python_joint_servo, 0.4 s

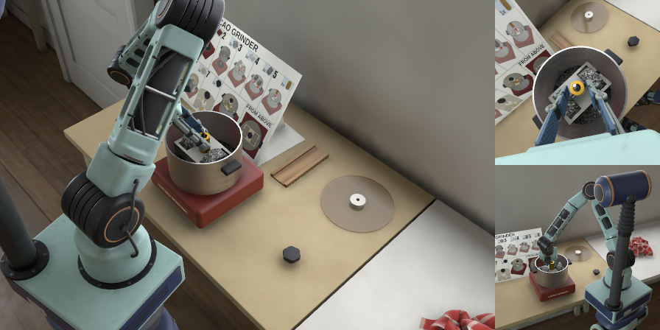R joints 9 41 56 125 -80 67 -36, 441 129 200, 37 -38 -85, -70 -72 2, 41. Torso joints 447. Base. Camera -314 -543 1160, 56 39 -73, 58 -82 0
arm.servo_j([0.155, 0.712, 0.970, 2.188, -1.394, 1.162, -0.637])
arm.gripper.move(0.041)
torso.move(0.447)
base.move(0.000, 0.000, 0.000)

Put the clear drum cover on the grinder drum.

arm.servo_j([0.203, 0.632, 1.026, 2.179, -1.308, 1.165, -0.721])
